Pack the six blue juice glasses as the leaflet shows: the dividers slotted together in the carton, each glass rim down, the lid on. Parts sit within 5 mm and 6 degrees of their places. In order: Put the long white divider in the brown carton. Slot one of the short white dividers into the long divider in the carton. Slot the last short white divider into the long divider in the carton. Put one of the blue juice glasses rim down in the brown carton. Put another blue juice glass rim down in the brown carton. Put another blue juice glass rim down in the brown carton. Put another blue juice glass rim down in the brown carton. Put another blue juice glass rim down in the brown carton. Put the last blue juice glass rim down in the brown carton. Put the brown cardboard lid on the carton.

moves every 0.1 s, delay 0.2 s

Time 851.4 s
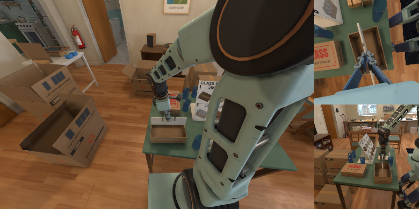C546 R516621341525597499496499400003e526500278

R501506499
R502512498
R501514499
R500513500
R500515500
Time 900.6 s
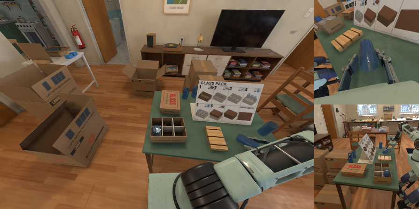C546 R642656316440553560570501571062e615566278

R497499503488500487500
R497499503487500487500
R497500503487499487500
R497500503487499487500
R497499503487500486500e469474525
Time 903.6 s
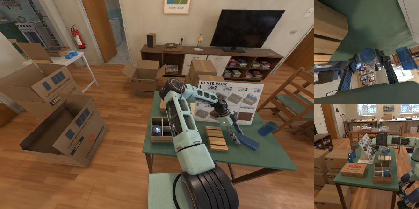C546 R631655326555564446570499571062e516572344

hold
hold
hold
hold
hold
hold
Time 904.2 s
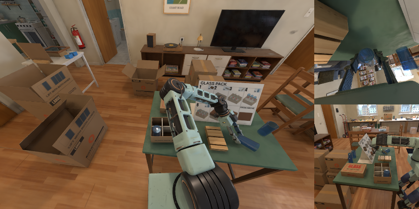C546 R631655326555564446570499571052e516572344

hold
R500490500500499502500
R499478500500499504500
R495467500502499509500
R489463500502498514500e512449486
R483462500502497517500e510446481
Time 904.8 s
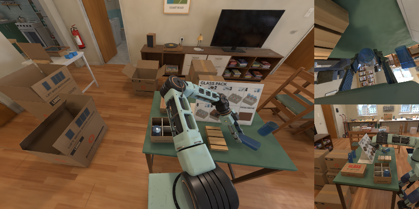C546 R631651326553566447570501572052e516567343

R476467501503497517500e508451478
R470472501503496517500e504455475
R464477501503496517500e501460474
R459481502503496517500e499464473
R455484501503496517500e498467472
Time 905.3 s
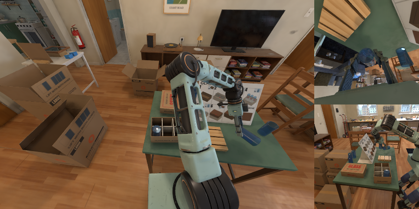C546 R622634327536581454563515576052e520539331

R452487501504496517500e497470471
R448488502505496517500e498471470
R449488502505495517500e499473470
R448488502505495517500e501475469
R448489502506496517500e503478468
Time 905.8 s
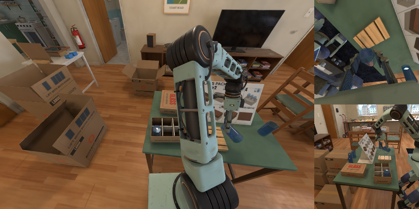C546 R597624328512592464550526583052e519520315

R447489502506495517500e504479468
R448488502506495516500e505481468
R448488503507495516500e507483469
R447488502507495516500e508485469
R448488502508496516500e510487470
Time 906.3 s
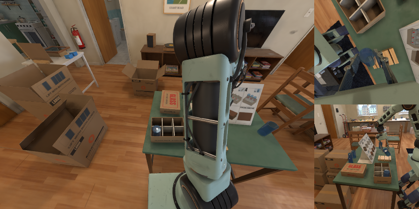C546 R566618329483596476531528591052e520507296

R448489502508496516500e511489471
R449490502509495516500e511492474
R451492502509495516500
R454495501509496516500
R461501502509496515500
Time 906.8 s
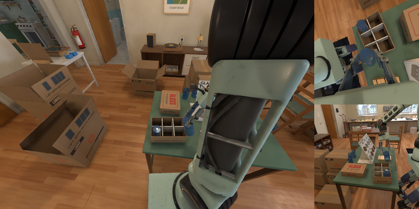C546 R538612331458590489515519597052e525500279

R468507502509497513500
R480511502507498510500
R492512501504499506500
R497508501
R499503500
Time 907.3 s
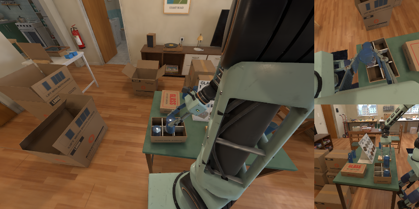C546 R519613332437578499504505600052e526500278

R500500500500500500500
R501500500
hold
R500502500
R500510500
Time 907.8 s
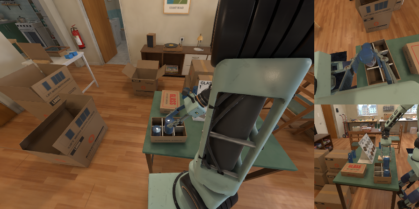C546 R518615332435576500504503600052e525501282

R500520500
R500528500e489512531
R501533500e489516535
R500531500e493516532
R500527500e496515527
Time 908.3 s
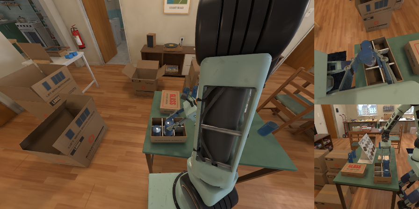C546 R518623332435576500504504600052e522504291

R501520500e497511519
R501515500501500500514
R500507500501500500510
hold
hold
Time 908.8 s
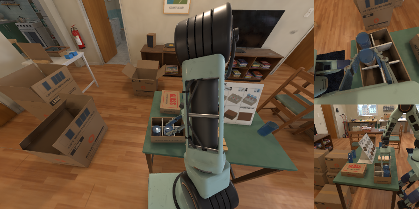C546 R518637332435576500504503600052e520512305

R500500500
hold
hold
R500489500
R501478500
R504473500500500498500
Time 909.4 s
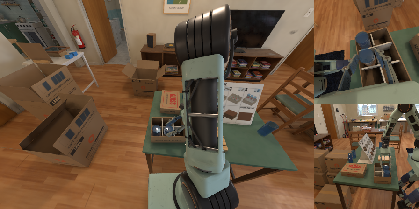C546 R518637332435576500504503600062e520512305

R509474500500500496503
R524478500500500492500
R539485500500499488500e505491477
R548493501500499486500e502496488
R553497501500499485500e502498496
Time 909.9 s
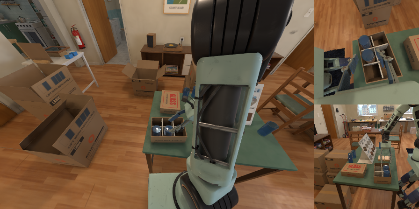C546 R524624332441580501504502600065e523504289

R554500500500500486500e502500503
R554503500500500486504e501502507
R555505501500499485500e500504511
R556505501501499485504e499506513
R555504501501499486500
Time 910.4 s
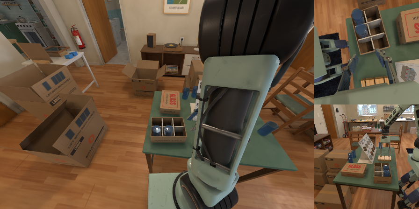C546 R551622332463593500504501600067e525503287

R555503501500499486500
R556503501500500485500e501508518
R555503502500500485503e501509518
R553502502500499485500e503509517
R554501502500499485500e507507515
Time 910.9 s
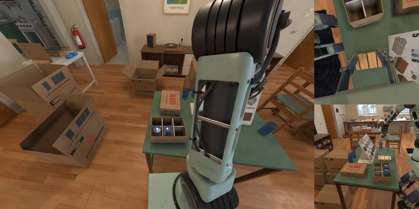C546 R582624332488599501503500600071e526506295

R555500503500500486500e513505510
R556499503501500486500e517504507
R555499503501499485500e518504506
R554498504500499485503e516506509
R553497504500500486500e517507509
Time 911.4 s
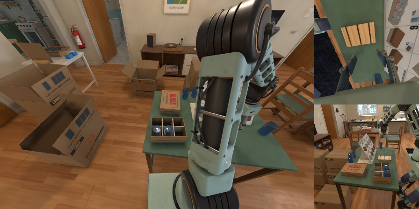C546 R611624332514599500502499600074e532510302

R554497505501500486500
R555498504501499485500
R554498504500499485500e518511512
R553499504500499486500e519514513
R553502504500500486503e520517516
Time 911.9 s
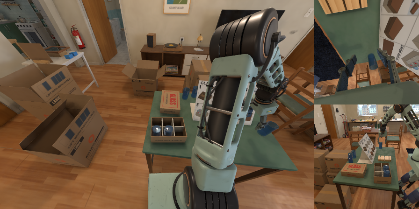C546 R641622334539592500501499600077e542514308

R552506505500500486500e521520517
R546510504500499487500e520522518
R532514502501499491500e514519515
R516516502501500495500e510514511
R506511501500500497500
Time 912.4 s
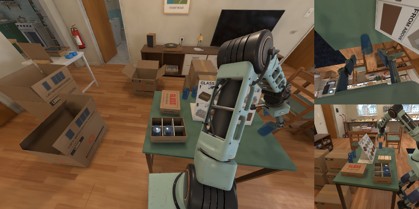C546 R669623336561580500500500600080e553524316

R501505500
hold
hold
R501508499500500500497
R502517499500500500493
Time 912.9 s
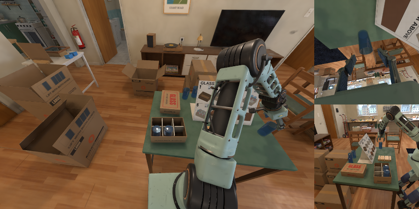C546 R674628336565576500500500600080e556528319

R504527500
R505533500500500501495
R509531500
R511524500
R509518500
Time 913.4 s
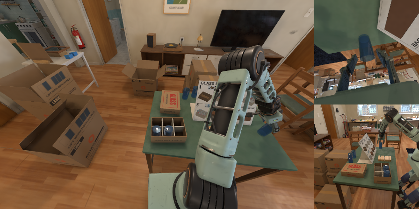C546 R676639336564577500500500600068e561533321

R508512500
R505506501
R502502500500499500497
hold
R500499500500500500474
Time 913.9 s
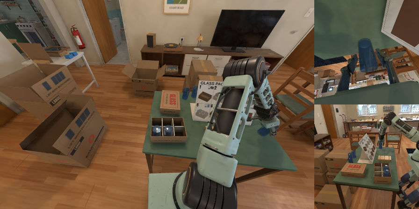C546 R680648336564577500500500600068e567539323

hold
hold
hold
hold
hold
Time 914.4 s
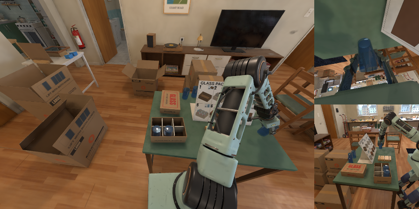C546 R680647336564577500499500600054e568539323

R500493500501500500500
R499487500502501502500
R498485499503502507500
R497486499505502512500
R495487498507502515500
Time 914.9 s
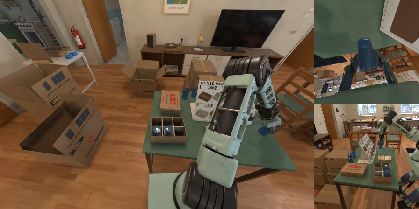C546 R680645336563578501500499600054e567537321

R492488498507503516500
R490492498507504516500
R487496498507504517500
R484499497507503517500
R482501496506503517500
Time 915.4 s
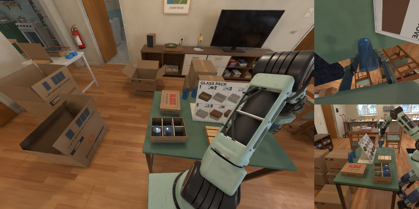C546 R676639335540591508508488599054e577529307

R480503495505504517500
R480505495505504517500
R480505495505504517500
R480505495505504517500
R479505495504504517500
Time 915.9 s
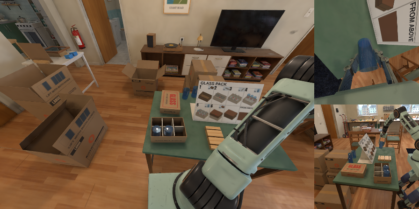C546 R666640333511598517520481596054e585529298

R479505495504504518500
R480504495503504518500
R480504495503504518500
R481506495503504518500
R482507496503504518500
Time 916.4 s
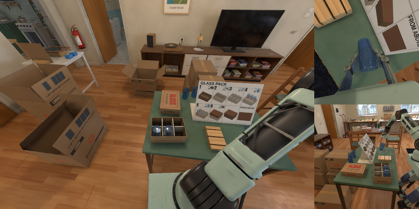C546 R655642331480595526534482592054e594534292

R484508496502503518500
R487510497502503517500
R490513497502503517500
R492514498502503518500
R495513499501502516500
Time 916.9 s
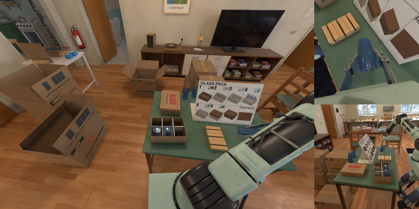C546 R645647329452582532545491589054e604546288

R498512499501502512500
R499512500
R499512500501501502515
R499508501500500500508
hold
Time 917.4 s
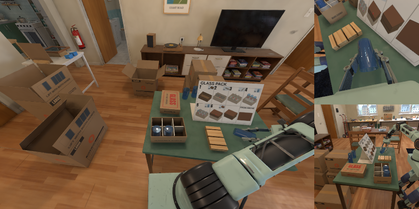C546 R643654329435567537549500587054e613565285

R501500500500500500500
hold
R500500500
hold
hold
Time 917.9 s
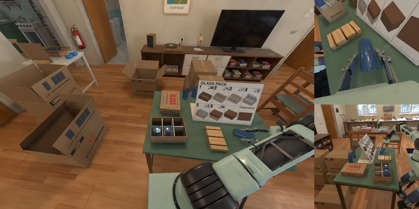C546 R643656329435566537549500587062e614568285

hold
hold
R499500500498500496500
R498500501496500492500e488476512
R496499502494500488500
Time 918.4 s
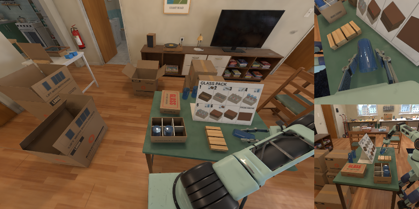C546 R643656329435566537549500587062e614567285

R496500502492500486500
R496499502491500484500
R495499503490500483500
R495499503490500483500
R495500503491500483500
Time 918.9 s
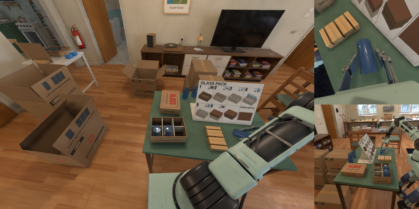C546 R641655330452583528550500587062e603549293

R495500503490500483500
R495499503490499483500
R495499503491499483500
R495499503491500484500
R495500503490500484500
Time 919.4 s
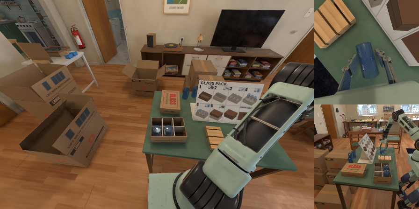C546 R638655331481598511550500587062e586533302

R495501503490500483500
R494500503490500483500e457498527
R494500503491500483500e456504529
R494501503491500483500
R494501503490500483500
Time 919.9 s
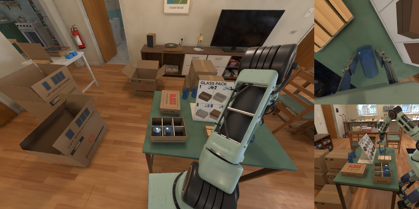C546 R636655333512599493549500587062e565528314

R494501503490501484500
R494501503490501484500
R495501503490500483500
R495501503491500483500
R495501502491500483500
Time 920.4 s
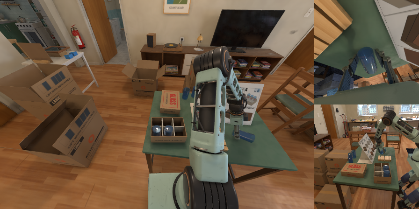C546 R633655334542588476550500587062e540537330

R495501502491500484500
R496501502493500488500
R497501502495500492500e475531506
hold
R500500500499500498500
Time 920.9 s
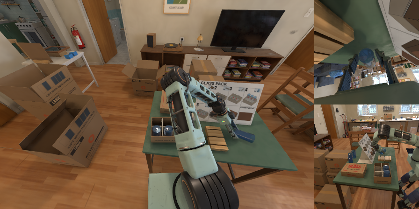C546 R630655335564568464550500587062e516558340

hold
R499501500500500500478
hold
R500500500
hold
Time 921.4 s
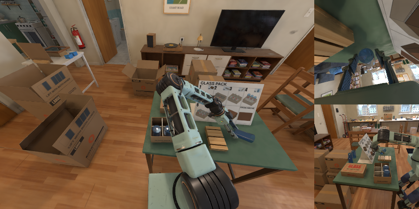C546 R630655336567564462550499587062e512563341

hold
hold
hold
hold
R500489500500499502500
R498476499500499504500
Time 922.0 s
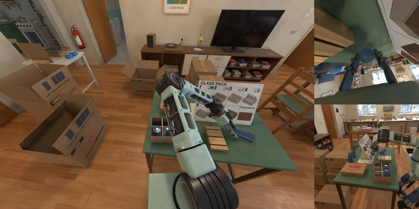C546 R630655336567564462550500587051e512563341

R493463498501499510500
R486457499501498515500
R477459497502498518500
R469468496502498518500e513447465
R462475496501497518500e508457465
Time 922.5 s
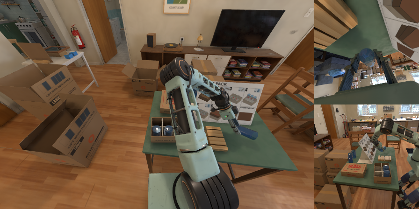C546 R628644336560572464548504588051e517542333

R457482496502497518500e507463465
R452486495502497519500e507467465
R449489494502497519500e508471465
R449489496503497519500e508475466
R448488496504497519500
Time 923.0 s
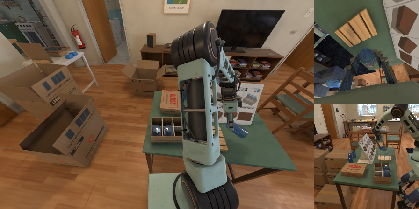C546 R605629334530591472538515591051e521517313

R449487496504497519500
R450486497504496518500
R451484497504496519500
R450482497504496519500
R451482498505497519500
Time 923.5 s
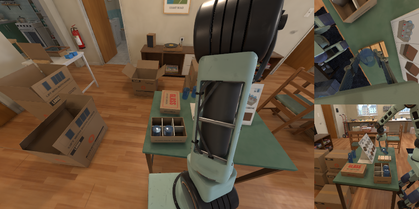C546 R577622332499598482526518595051e526505292

R452482499505497519500
R457484499505496518500
R460487500506496518500
R466493499507497518500
R471498500507497518500e500502507
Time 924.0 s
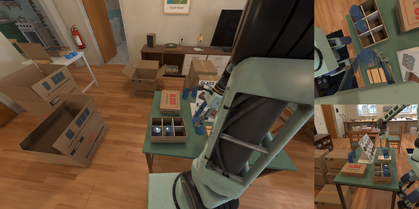C546 R551612331467594490513514598051e531500278

R478503500506497517500e499505519
R485508500506497516500
R492510500505498512500
R497509501504499508500
hold
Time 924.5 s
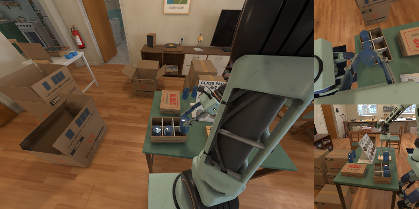C546 R538611331442581499504505600051e532501283

R500502500
hold
hold
R501509500
R501520500
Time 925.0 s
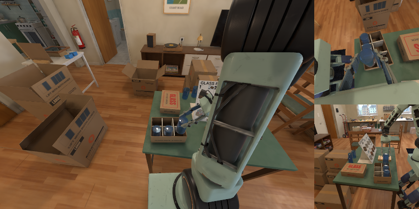C546 R536615332434575502503500600051e533503288

R500529501
R500532501
R500531500e502516528
R500527499e501515525
R501521499
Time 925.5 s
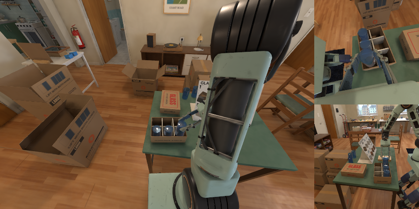C546 R536626332433575501503500600051e534508299

R501514500500500500514
R500507500500500500511
hold
hold
hold
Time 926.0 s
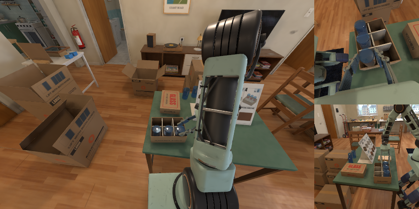C546 R536636332433574501503500600056e536514308

hold
R500489500
R500478500
R501473502501500497500
R502472508502499494503
